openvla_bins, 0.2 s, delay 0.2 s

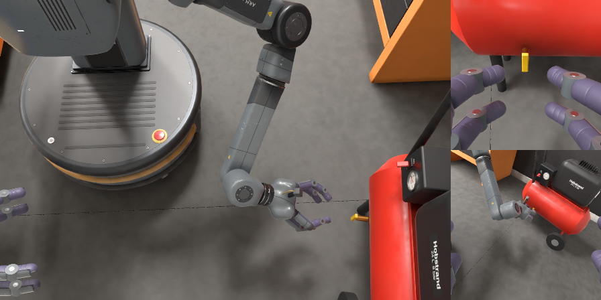R -357 154 688, 88 -14 46, 44 63 -64, 151, tips 22 -87 176, 22 87 176, -22 87 176, -22 -87 176. L 274 171 1123, 89 27 37, -12 92 -37, 44, tips 22 32 176, 22 -32 176, -22 -32 176, -22 32 176. Camera 1360, 0 -38 -92

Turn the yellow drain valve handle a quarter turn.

done
